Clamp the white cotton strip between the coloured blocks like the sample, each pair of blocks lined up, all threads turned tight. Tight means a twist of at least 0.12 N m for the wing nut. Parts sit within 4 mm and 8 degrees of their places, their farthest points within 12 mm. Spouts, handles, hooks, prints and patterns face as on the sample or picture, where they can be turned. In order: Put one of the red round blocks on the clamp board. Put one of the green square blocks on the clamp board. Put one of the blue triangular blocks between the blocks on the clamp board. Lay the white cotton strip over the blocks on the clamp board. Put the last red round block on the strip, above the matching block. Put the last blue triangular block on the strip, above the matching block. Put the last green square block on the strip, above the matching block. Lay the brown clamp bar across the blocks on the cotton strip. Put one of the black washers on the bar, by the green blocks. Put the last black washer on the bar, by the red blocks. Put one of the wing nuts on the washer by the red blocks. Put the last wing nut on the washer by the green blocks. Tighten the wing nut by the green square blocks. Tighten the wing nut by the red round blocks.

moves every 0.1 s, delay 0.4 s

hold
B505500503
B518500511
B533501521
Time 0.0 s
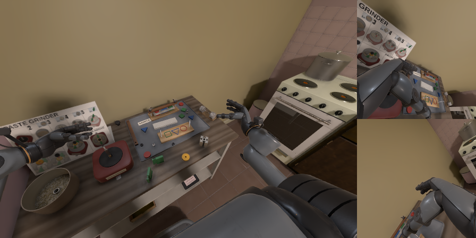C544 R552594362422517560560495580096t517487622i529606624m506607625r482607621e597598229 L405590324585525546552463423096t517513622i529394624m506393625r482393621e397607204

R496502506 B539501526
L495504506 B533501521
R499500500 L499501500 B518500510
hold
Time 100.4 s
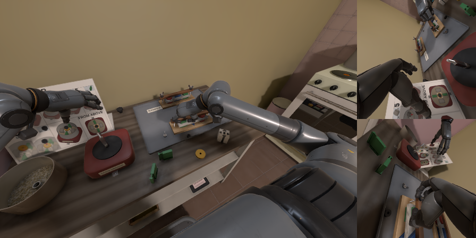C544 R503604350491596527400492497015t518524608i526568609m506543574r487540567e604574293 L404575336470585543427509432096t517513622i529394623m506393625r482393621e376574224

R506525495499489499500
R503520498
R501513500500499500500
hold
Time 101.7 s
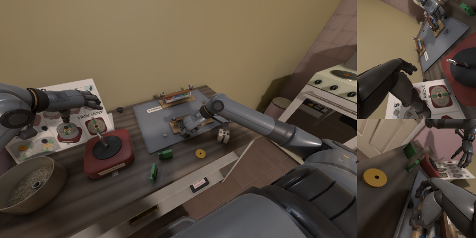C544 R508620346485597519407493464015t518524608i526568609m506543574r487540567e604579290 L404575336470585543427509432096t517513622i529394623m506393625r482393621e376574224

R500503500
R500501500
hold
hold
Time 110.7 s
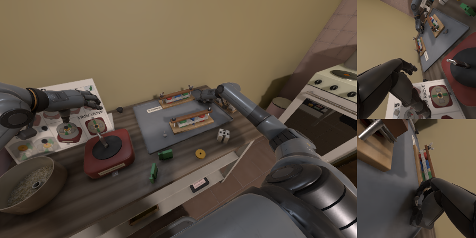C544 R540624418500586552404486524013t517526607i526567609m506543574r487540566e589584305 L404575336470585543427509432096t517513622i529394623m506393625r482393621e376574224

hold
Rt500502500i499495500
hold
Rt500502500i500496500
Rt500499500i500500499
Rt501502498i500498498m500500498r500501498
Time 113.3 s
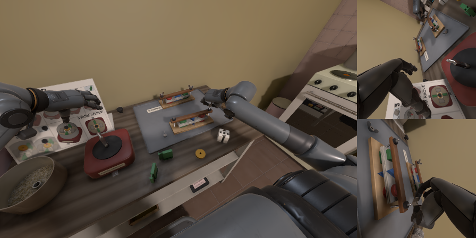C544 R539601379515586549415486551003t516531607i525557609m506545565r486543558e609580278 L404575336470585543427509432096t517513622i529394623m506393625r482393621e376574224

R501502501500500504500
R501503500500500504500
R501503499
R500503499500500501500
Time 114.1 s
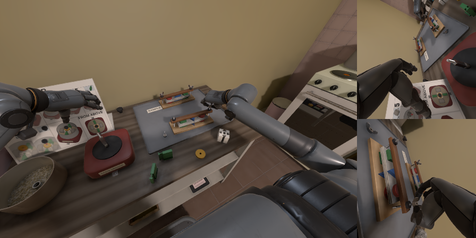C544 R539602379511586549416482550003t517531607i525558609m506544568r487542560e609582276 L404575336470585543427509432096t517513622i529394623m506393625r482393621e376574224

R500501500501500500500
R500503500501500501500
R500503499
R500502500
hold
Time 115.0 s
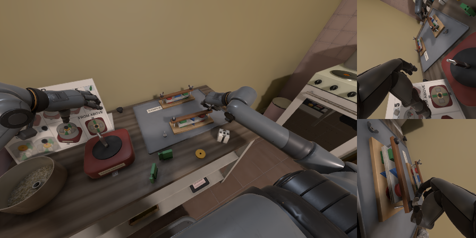C544 R539604379510586550416481550003t517531607i525558609m506544568r487542560e609583275 L404575336470585543427509432096t517513622i529394623m506393625r482393621e376574224

Rt500499500i500502500r500501499
Rt500498500i500502500
Rt500497500i500503500
Rt500494500i500507500m500500501r500499501
Rt501496500m500500504r500498504
Rt501499500m500500505r500499505
Rm500500504r500499504
R500498500m500500503r500500503
R499491499
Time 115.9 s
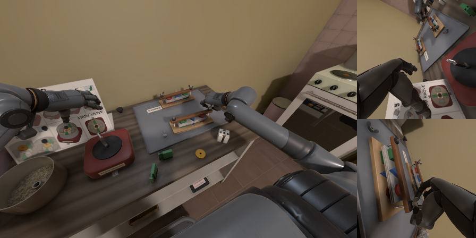C544 R539604379510586550416481550010t516527607i525562609m506544568r487542560e609583275 L404575336470585543427509432096t517513622i529394623m506393625r482393621e376574224

R497484498
R485481492500498499500
R472481485500496499500
R462486479500495499500
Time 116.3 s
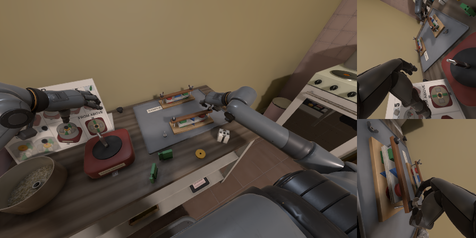C544 R539604379510586550416481550013t517525607i526566609m506543574r487540565e609583275 L404575336470585543427509432096t517513622i529394623m506393625r482393621e376574224

R455493475500495499500
R453498475500495499500
R454502475500494499500
R454505475500494499500
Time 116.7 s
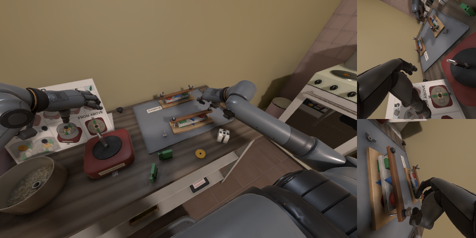C544 R532596376509586550414481548013t517526607i526566609m506543575r487541566e609581278 L404575336470585543427509432096t517513622i529394623m506393625r482393621e376574224

R454508475500495499500
R454510476500495499500
R455514476500494499500
R457520477499494500500
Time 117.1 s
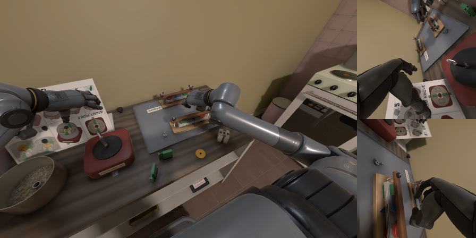C544 R512595364507586551410483541013t517526607i526566609m506543575r487541566e605581287 L404575336470585543427509432096t517513622i529394623m506393625r482393621e376574224

R461525478499495500500
R473530484500497500500
R485533491500498500500
R494528496
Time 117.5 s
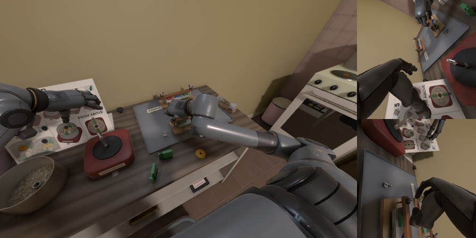C544 R492600354505585552407485534013t517526607i526566609m506543575r487541566e595586297 L404575336470585543427509432096t517513622i529394623m506393625r482393621e376574224

R499519499500499500500
R500509500 L500500500
hold
hold
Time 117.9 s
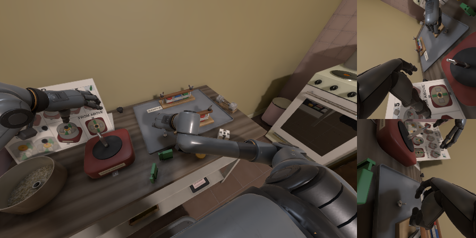C544 R479612346503586552405486529013t517526607i526566609m506543575r487541566e587595299 L404575336470585543427509432096t517513622i529394623m506393625r482393621e376574224

hold
hold
R500506500
R500512500500501500500
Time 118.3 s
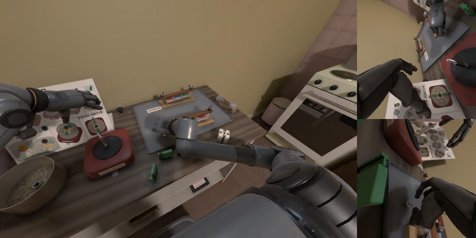C544 R479617346502586552405486528013t517526607i526566609m506543575r487541566e587597297 L404575336470585543427509432096t517513622i529394623m506393625r482393621e376574224

R501513500
R500512500
R500509500
R500505500
hold
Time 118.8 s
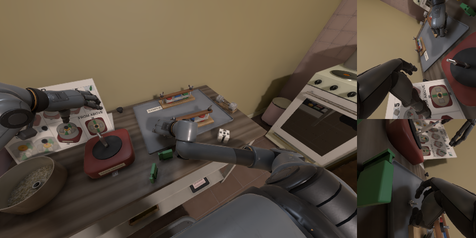C544 R479621346503586552405486529013t517526607i526566609m506543575r487541566e587597296 L404575336470585543427509432096t517513622i529394623m506393625r482393621e376574224

R500501500
hold
hold
Rt500505500i499495500
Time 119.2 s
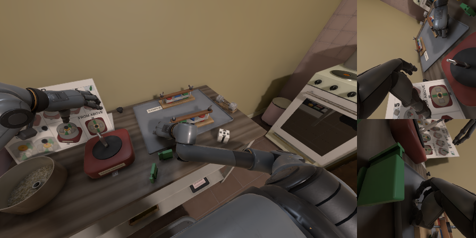C544 R479624346503586552405486529013t517526607i526566609m506543575r487541566e587599294 L404575336470585543427509432096t517513622i529394623m506393625r482393621e376574224

R500501499
Ri499495500
Ri499495500
Rt500501500i499495500
Rt500502500i499495500
Rt500499500i500499500
Rt501502498i500498498m500500498r500500498
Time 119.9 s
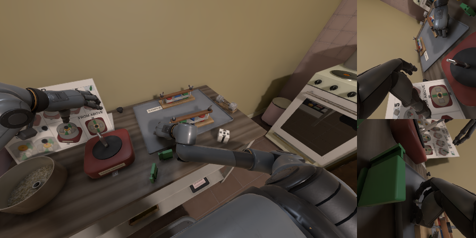C544 R479624346503586552405486529006t517530607i525562609m506543575r487541566e587599294 L404575336470585543427509432096t517513622i529394623m506393625r482393621e376574224

Rt501503498i500498498m500500497r500500497
Rt501505498i500496498m500500497
R500496500t501503500i500497500m500500497r500500497
R500488500t501502500i500498500m500500497r500500497
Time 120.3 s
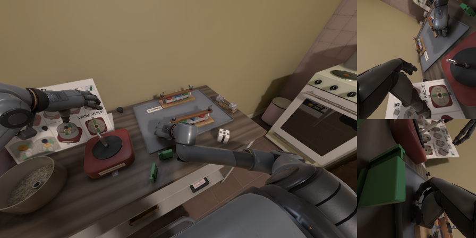C544 R479624346503586552405485529004t517530608i525558609m506543575r487541566e587599294 L404575336470585543427509432096t517513622i529394623m506393625r482393621e376574224

R502477503500497500500m500500497
R505468507500494500500r500501499
R509464511500489500500t500502499
R513465514500485500500
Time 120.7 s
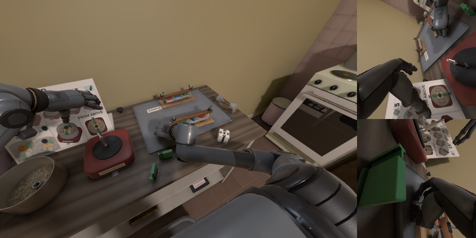C544 R479624346503586552405486529003t517531607i525558608m506543571r487541563e587599294 L404575336470585543427509432096t517513622i529394623m506393625r482393621e376574224

R515468517500483500500
R515474518500482500500
R514482516499483500500t501503499i500497499
R512489514499485500500m500501499r500500499
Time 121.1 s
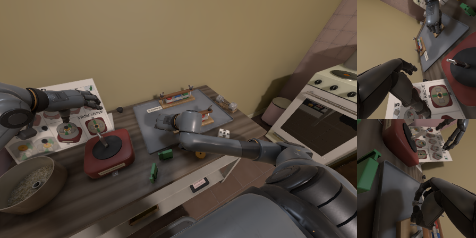C544 R481611349498586552403486520003t517531607i525558609m506543568r487541561e591590299 L404575336470585543427509432096t517513622i529394623m506393625r482393621e376574224

R508498510500489500500t501504499i500496498m500501498r500500498
R505507506m500500497r500501497
R502509502499499500500i500497498m500500497
R500506499t501502499i500498499m500500499r500500499
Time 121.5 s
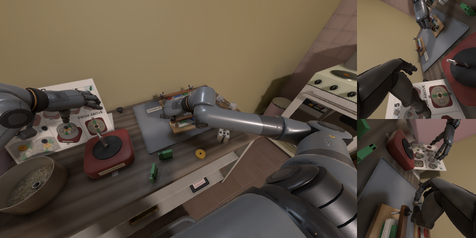C544 R487600356485585550401486494003t517531607i525558609m506543568r487542561e600569302 L404575336470585543427509432096t517513622i529394623m506393625r482393621e376574224

R500502499500500500500m500500501r500499501
Rm500500503r500499502
Rr500499502
hold
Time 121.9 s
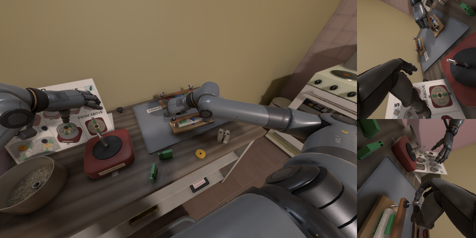C544 R489601359480585548402486484003t517531607i525557609m506544565r487542558e601564301 L404575336470585543427509432096t517513622i529394623m506393625r482393621e376574224

R500501500499500500500
R499503499498500500500
R499504499
R500504500
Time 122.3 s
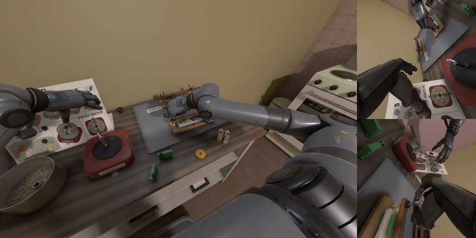C544 R489601359480585548402486484004t517531607i525558609m506544568r487541560e602564301 L404575336470585543427509432096t517513622i529394623m506393625r482393621e376574224

R501503500
hold
R500500500
hold
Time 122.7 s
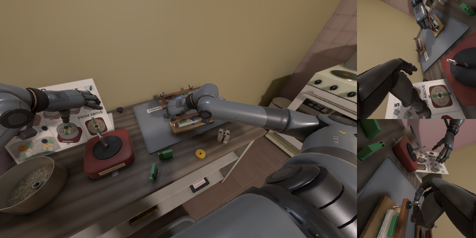C544 R489603359480586546402486484004t517531607i525558609m506544568r487541560e601565301 L404575336470585543427509432096t517513622i529394623m506393625r482393621e376574224

hold
R500501500496499499500
R499502500493499498500
R499502501495500498500
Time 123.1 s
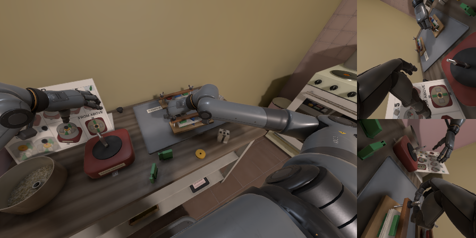C544 R489603359480586546402486484004t517531607i525558609m506544568r487541560e601565301 L404575336470585543427509432096t517513622i529394623m506393625r482393621e376574224

R500502500
hold
hold
hold
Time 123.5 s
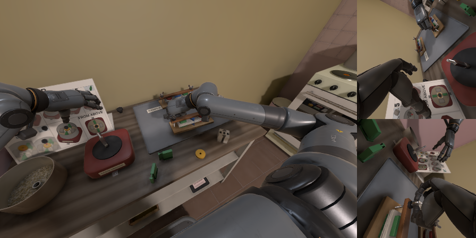C544 R489604359481589541402486485004t517531607i525558609m506544568r487541560e600565303 L404575336470585543427509432096t517513622i529394623m506393625r482393621e376574224

hold
Lm500501500
Lm500515500r501508501
Lm500547486r503537497
Li500501500m500555466r505562472
Lm500542454r504553452
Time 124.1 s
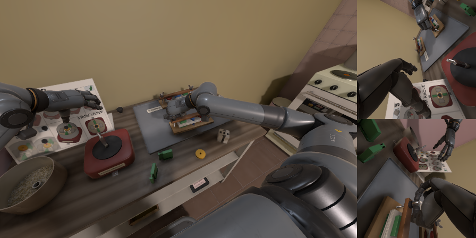C544 R489604359482590540402487485004t517531607i525558609m506544568r487541560e600565303 L404575336470585543427509432096t517513622i529394623m506393625r482393621e376574224

Lm500518465r502528455
Lr500506475
hold
Lr500500495
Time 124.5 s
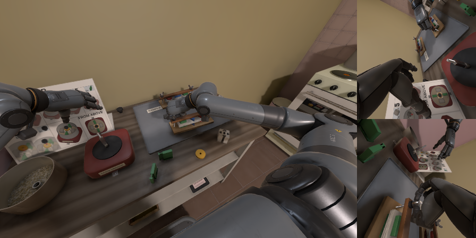C544 R489604359482590540402487485004t517531607i525558609m506544568r487541560e600565303 L404575336470585543427509432080t517513622i529394624m506438610r486433616e376574224

Rt500501500i500499500 Lm500500499r500499496
Rt500501500i500499500
Rt500499500i500501500
Rt500498500i500502500
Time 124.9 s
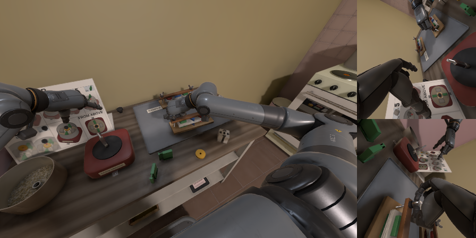C544 R489604359482590540402487485004t517531607i525558609m506544568r487541560e600565303 L404575336470585543427509432071t517513622i529395624m506456576r487460571e376574224

Rt500497500i500503500
Rt500497500i500503500
Ri500504500m500500502r500500502
Rt500501500m500500504r500499504
R500497500i500502500m500500505r500499505
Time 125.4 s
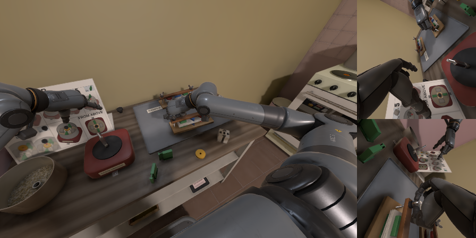C544 R489604359482590540402487485006t517529607i525559609m506544568r487541560e600565303 L404575336470585543427509432071t517513622i529395624m506456575r487459567e376574224

R500491500i500501500m500500504
R500484500m500500503r500500503
R500479500
R500480500
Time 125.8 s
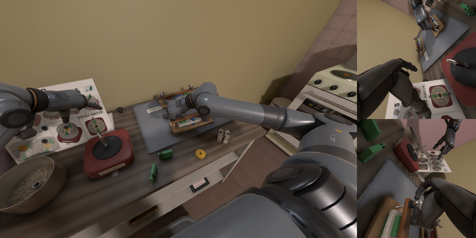C544 R489604359482590540402487485010t517527607i525563609m506544570r487541562e600565303 L404575336470585543427509432071t517513622i529395624m506456575r487459567e376574224

R500485499m500500501
R500490499
R500496500
hold
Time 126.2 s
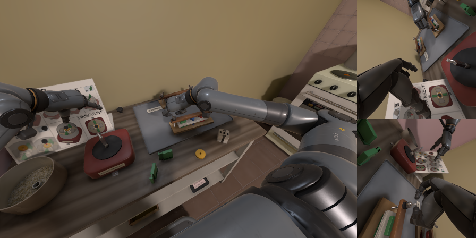C544 R489598359482590540402487485009t517528607i525564609m506544574r487540566e600562304 L404575336470585543427509432071t517513622i529395624m506456575r487459567e376574224

hold
hold
Rt500500501i500502502
Rt500494507i501510510
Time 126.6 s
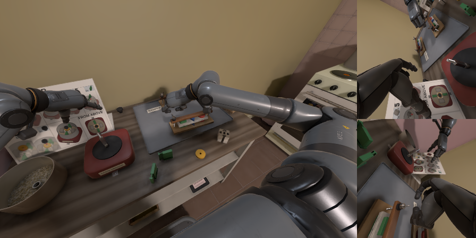C544 R489593359482590540402487485009t517528607i525564609m506544575r487540567e600560304 L404575336470585543427509432071t517513622i529395624m506456575r487459567e376574224

Rt500480515i502525516
Rt500468514i503533512
Rt501469507i503528503
Rt500479500
Ri500507498
Rt500495499
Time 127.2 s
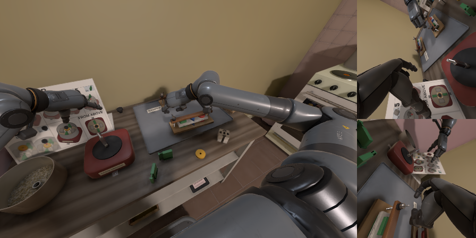C544 R489594359482590540402487485023t517521616i526576621m506544575r487540567e600560304 L404575336470585543427509432071t517513622i529395624m506456575r487459567e376574224

hold
hold
R502495500t500501500i499495501 L508501501500498499500t500498500i500504501
R505491501t500507502i499487502 L517502503499497497500t500493502i499512502
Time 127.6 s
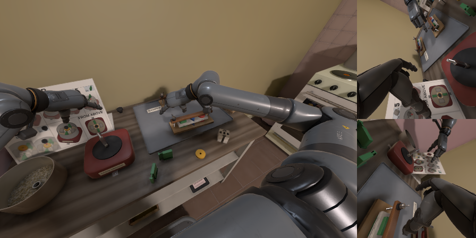C544 R489594359482590540402487485068t517490622i529604624m506544575r487540567e600560304 L404575336470585543427509432071t517513622i529395624m506456575r487459567e376574224

R511492503499499500500t500511501i498483501 L529503505498495495500t500488502i498516501
R518497506499498499500t500514501i499486500 L539505507498493493500t500486501i499513500
R524502509499497499500t500513500i499489500 L546507508498492491500i499511500
R529506510499497499500t500512500i499488500 L550507508498491490500i499512500
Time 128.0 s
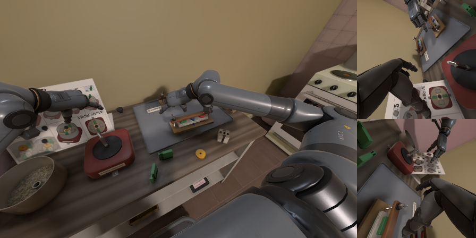C544 R490592359482590540402487485068t517488622i529602624m506544575r487540567e600560304 L406575336470586542428510431069t517512622i529397624m506456575r487459567e376575225

R531510510500497498500t500512500i499487500 L551507509498491491500t500496499i499512500
R532514510500497498500t500512500i500493500 L551508509498491491500t500491500i500505500
R529517510499497498500t500510500i500495500 L550508508499491490500t500488500i500504500
R525518509499497498500t499500500i500497500 L550509508500491489500t500490500
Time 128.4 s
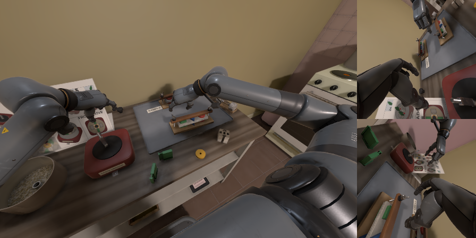C544 R498592362481590539402487482043t517504624i527584625m506544575r487540567e603556301 L424578339477590537438515423045t517497624i527415625m506456575r487459567e380578234

R519516506t501512498i499483496m500500498r500500498 L550510508500491490500t500502500i500501500
R514515504500499499500t500501500i500499500m500499500r500501500 L550510508501491490500t500494499i499511498m500500499r500500499
R508513502t500502500i500501500m500500501r500500501 L549511507501491490500t499500500i500501500m500500501r500501500
R503511501i501508502m500500501r500500501 L549513507501491490500t500495500m500500501
